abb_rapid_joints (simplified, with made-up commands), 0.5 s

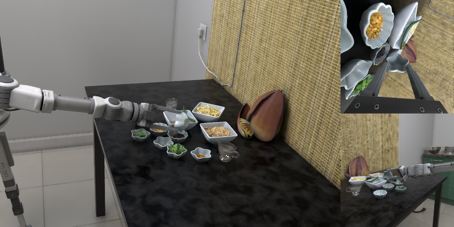R joints -24 97 78 68 14 -7 -37, 369 741 89, 7 96 -26, -39 27 88, 54. Torso joints 228. Camera 1501 261 713, -83 34 -44, 34 94 6
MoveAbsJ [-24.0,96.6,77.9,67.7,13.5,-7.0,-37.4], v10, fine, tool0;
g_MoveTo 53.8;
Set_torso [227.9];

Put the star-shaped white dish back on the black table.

MoveAbsJ [-20.6,92.1,74.3,71.4,23.2,-7.1,-30.1], v80, fine, tool0;
g_MoveTo 44.2;
